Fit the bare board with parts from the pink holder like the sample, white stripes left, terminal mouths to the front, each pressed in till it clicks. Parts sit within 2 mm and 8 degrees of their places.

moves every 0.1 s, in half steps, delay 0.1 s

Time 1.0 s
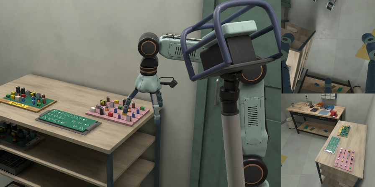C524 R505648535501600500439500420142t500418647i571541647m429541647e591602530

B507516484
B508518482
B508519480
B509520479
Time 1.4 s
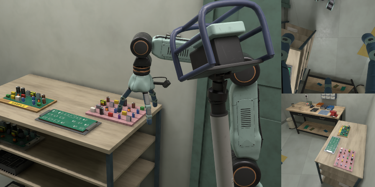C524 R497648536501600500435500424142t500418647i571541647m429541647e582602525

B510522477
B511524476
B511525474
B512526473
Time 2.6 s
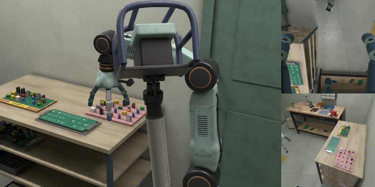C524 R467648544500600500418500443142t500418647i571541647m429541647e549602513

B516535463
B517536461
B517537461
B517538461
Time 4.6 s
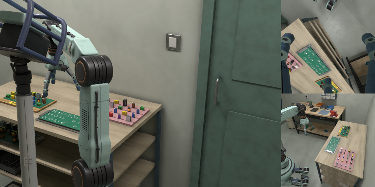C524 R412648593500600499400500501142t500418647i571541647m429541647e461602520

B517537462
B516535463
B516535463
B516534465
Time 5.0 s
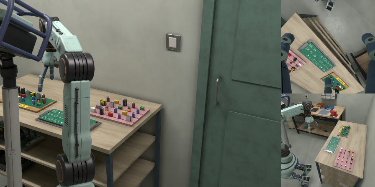C524 R405648607500600499401500515142t500418647i571541647m429541647e442602530

B515533466
B515532466
B514531468
B514530469
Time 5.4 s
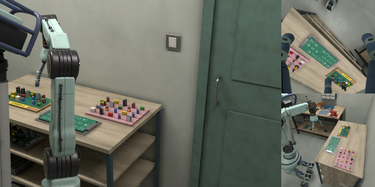C524 R400648617500600499403500523142t500418647i571541647m429541647e432602536

B513528471
B512527472
B512526473
B511525474
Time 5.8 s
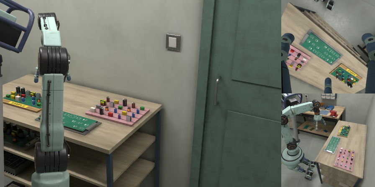C524 R397648629500600499406500533142t500418647i571541647m429541647e419602546

B510523476
B510522477
B509521479
B508519480
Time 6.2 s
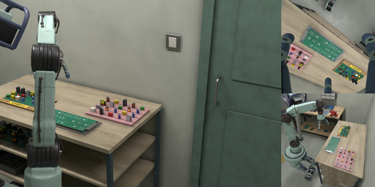C524 R396648636500600499408500539142t500418647i571541647m429541647e413602552

B508517482
B507515484
B506514486
B505512488
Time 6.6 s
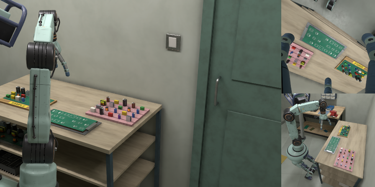C524 R395648644500600499410500544142t500418647i571541647m429541647e406602559

B505511489
B504509491
B503507493
B502505494
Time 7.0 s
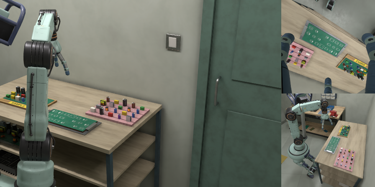C524 R394648647500600499412500547142t500418647i571541647m429541647e404602562

B501503496
hold
hold
hold
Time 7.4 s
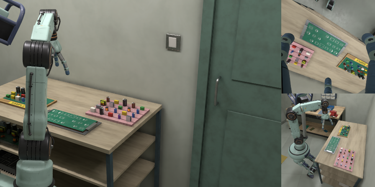C524 R395648648500600499412500547142t500418647i571541647m429541647e403602562

R500496500
R500486500e498488499
R500474500e497472498
R500464500e497460498
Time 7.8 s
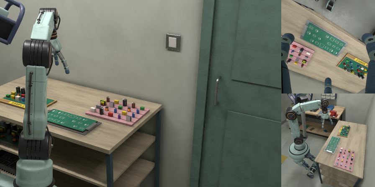C524 R395646648500600499412500547142t500418647i571541647m429541647e403601562

R500454500e496458499
R500446500e496460502
R500450500e496462502
R500458500e497462501
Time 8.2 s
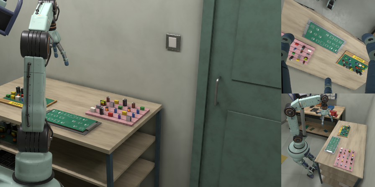C524 R394634648500600499412500547142t500418647i571541647m429541647e402591563

R502460501e497460501
R502460501e498460499
R499458502e498460499
R499460502e498460499
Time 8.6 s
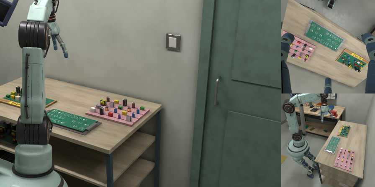C524 R395625648500600500412500547142t500418647i571541647m429541647e402582563

R500460500e498458499
R500462500e499456497
R500458500e499454497
R502458501501500498500e498452496
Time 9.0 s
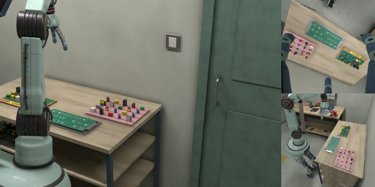C524 R395616648500600500412500547142t500418647i571541647m429541647e401572563

R502460501e498452496
R500468500500500500500e498454496
R500480500499500502500e498458496
R499494502e498476499
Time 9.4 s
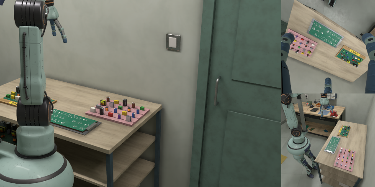C524 R395608648500600500412500547142t500418647i571541647m429541647e401562562

hold
R498502496
hold
hold
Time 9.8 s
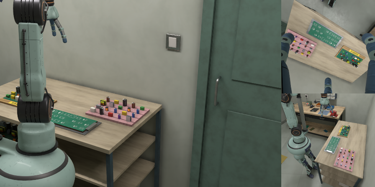C524 R394609647500600499412500547142t500418647i571541647m429541647e401561562

R510510507t500503500i497498500m503498500
R518524512t500512500i490494500m510494500
R529540517500504500500i490494500m510494500
R542556520500508500500t500510499i491495499m509495499
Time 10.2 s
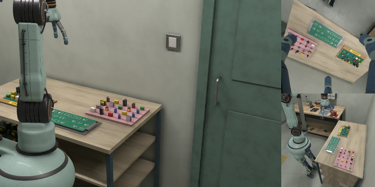C524 R398614650500600499413500549127t500428647i562536647m438536647e400561563

R552570527500512500500t500507499i491495499m509495499
R558580531501516498500t500505500i490495500m510495500
R560584533501516498500t500505500i489494500m511494500
R561584531501516498500t500506500i489494500m511494500
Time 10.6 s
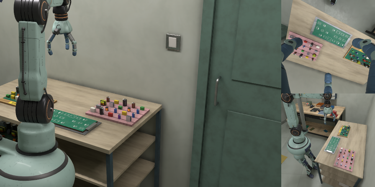C524 R411631656499600499418500557106t500436646i551530647m449530647e401562570

R561586531501518498500t500508500i490494500m510494500
R560584533501518498500t500509500i490494500m510494500
R560584533501518498500t500509500i490494500m510494500
R560586533501518498500t500509500i490494500m510494500
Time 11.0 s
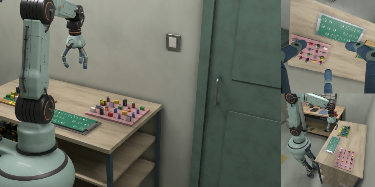C524 R422648662500600499425500567083t500445646i540523647m460523647e403564578

R561584531501516498500t500508500i490494500m510494500
R563584532501516498500t500512500i490494500m510494500
R562584534501518498500t500512500i490494500m510494500
R562586534501518498500t500512500i490494500m510494500
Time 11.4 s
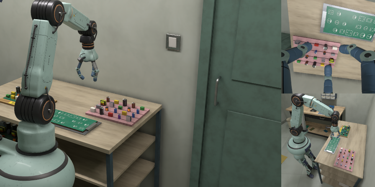C524 R436667669500600499435501576057t500457647i528516647m472516647e409568592

R562586534503518499500t500512500i491495500m509495500
R560582533503516499500t500512500i495497500m505497500
R553576528501512498500t500512500i497498500m503498500
R546564525501510498500t500504498i493496497m507496497
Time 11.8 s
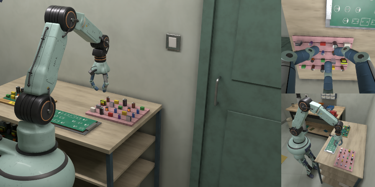C524 R449686675499600499445500583032t500472647i519511647m481511647e418577605

R533546519t500514493i479488488m521488488
R521530512t500504499i495497498m505497498
R511514505t500512497i489493494m511493494
Rt500496504i511507506m489507506
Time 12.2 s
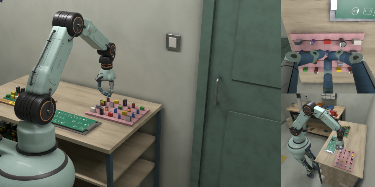C524 R456695679500600500448500585008t500483643i508504641m492504641e424584613

hold
hold
R509504508500502500500i505503502
R521510516500506500500
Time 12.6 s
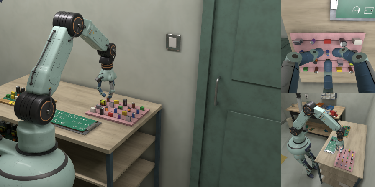C524 R456696680500600500448500585024t500479646i517510646m483510646e424585614

R535516523500514500500
R547522531500524500500
R554526538500530500500
R559528541500534500500
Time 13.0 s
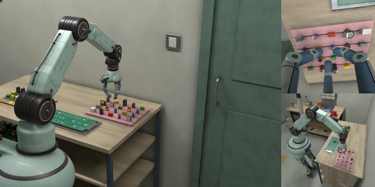C524 R464699685500600499460500592025t500479646i518510647m482510646e428590618

R559532541500536500500
R558534539501534498500
R553536535501530498500
R544538532501528498500
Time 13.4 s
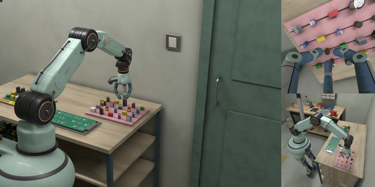C524 R478708695499600499487501599025t500479646i518510647m482510646e438608627

R529534522501518498500
R517524511503508499500
R507512504
R502504501500500500500
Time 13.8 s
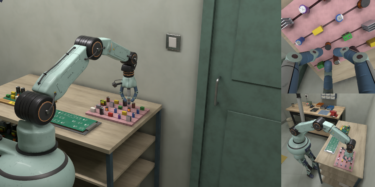C524 R483713698500600500496500600025t500479646i518510647m482510646e441615630

hold
hold
R498512499
R498526499
